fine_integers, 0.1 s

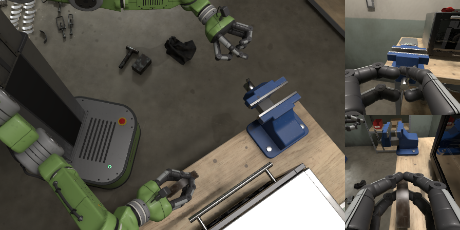R 537 -232 145, 57 64 -51, 73 -68 -3, 0, tips 18 -5 146, 18 8 146, -18 8 147, -18 -9 146. L 639 168 154, 79 -59 -18, -60 -80 0, 0, tips 0 0 147, 18 -11 108, -18 -11 108, -18 11 108. Camera 532 -351 979, -7 33 -94, 98 20 0
53691,-23160,14529,-22238,-9496,-12476,0,1844,-487,14572,1842,803,14602,-1842,842,14656,-1842,-888,14648,63925,16838,15429,20318,-6759,16981,0,-6,-47,14680,1842,-1146,10837,-1842,-1116,10800,-1842,1117,10796

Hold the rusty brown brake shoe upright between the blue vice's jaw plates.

57086,-18794,15976,-21961,-9457,-12632,27,1844,-234,14448,1842,415,14447,-1842,284,14418,-1842,-331,14411,63887,16827,15456,20308,-6769,16984,0,-1,-51,14684,1842,-1130,10820,-1842,-1109,10773,-1842,1108,10777
